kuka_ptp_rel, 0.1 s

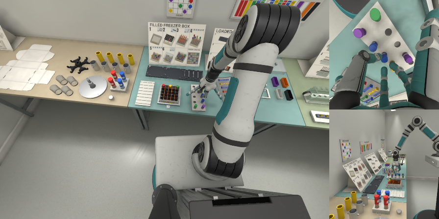R joints 14 36 115 1 29 -5, 517 -111 73, 0 0 -100, 99 -17 0, 27, tips 0 -22 147, 112 -36 130, 13 17 147, -12 17 147, -112 -36 130. Torso joints 779. Base. Camera 6 183 855, 45 -2 -89, -5 -100 0

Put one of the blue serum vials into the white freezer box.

PTP_REL {A1 -0.03, A2 0.68, A3 -0.14, A4 0.00, A5 -0.53, A6 0.03}
GRIP(23.1)
SET_thumb({thumb_x 0.0, thumb_y 4.1, thumb_z 0.0})
SET_middle({middle_x -1.6, middle_y -2.6, middle_z 0.0})
SET_ring({ring_x 2.0, ring_y -2.7, ring_z 0.0})
